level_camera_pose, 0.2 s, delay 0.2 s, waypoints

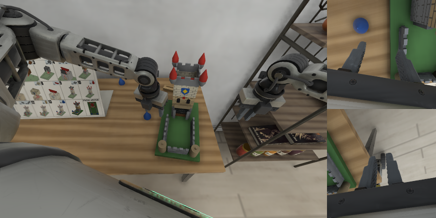R 304 390 261, 0 100 0, 99 0 -15, 18. L -39 417 307, 4 100 8, 91 -1 -41, 56. Base. Head 20 53. Camera 523, 0 79 61, 100 0 0
R576597315500600500599500485018 L490604327504600508591499459056 B500500500 E500500

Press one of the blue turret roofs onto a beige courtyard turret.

L480614337500600500596500473055 E499500
